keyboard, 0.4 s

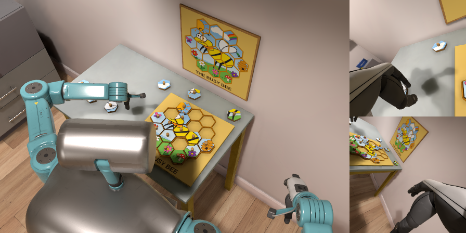R 290 912 350, 0 100 0, 24 0 97, 96, tips 15 -12 123, 21 106 124, 4 106 125. L -263 1027 839, 1 100 0, 29 0 -96, 13, tips 16 -27 124, 15 -67 126, 6 -44 74. Base. Camera 1104, -4 80 60, 100 5 0

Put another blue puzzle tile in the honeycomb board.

L> a73 f16 w35 q12
